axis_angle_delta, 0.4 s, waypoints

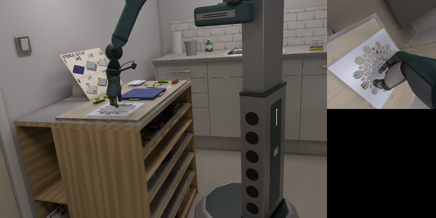R 417 436 897, 36 -42 -83, -30 79 -53, 13, tips 15 25 125, 16 63 124, 6 43 74. Base. Camera -604 1275 1227, 64 -72 -28, -76 -64 -9

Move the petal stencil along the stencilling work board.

position: -1.0 2.5 2.1; rotation: 0.33 0.94 -0.05 0.4; gripper: 2.0; thumb: 0.1 0.0 0.0; index: -0.2 1.5 0.3; middle: 0.0 0.0 0.0
base: 0.0 0.0 0.0
